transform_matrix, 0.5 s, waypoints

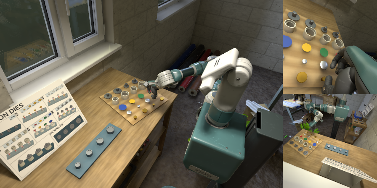R 409 -307 132, 0 1 -100, 75 -66 0, 9, tips 17 30 105, 18 64 106, 6 43 73, -10 40 65, -21 39 59. Base. Camera 118 525 889, 30 -70 -65, -90 -44 6
matrix: 0.661 0.751 0.003 0.409 0.751 -0.661 0.008 -0.307 0.008 -0.003 -1.000 0.132; gripper: 0.009; thumb: 0.017 0.030 0.105; index: 0.018 0.064 0.106; middle: 0.006 0.043 0.073; ring: -0.010 0.040 0.065; little: -0.021 0.039 0.059
base: 0.000 0.000 0.000

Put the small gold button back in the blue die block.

matrix: 0.760 0.650 -0.001 0.393 0.650 -0.760 -0.001 -0.361 -0.002 0.000 -1.000 0.065; gripper: 0.016; thumb: 0.017 0.025 0.106; index: 0.017 0.069 0.108; middle: 0.006 0.043 0.075; ring: -0.010 0.040 0.066; little: -0.021 0.039 0.060
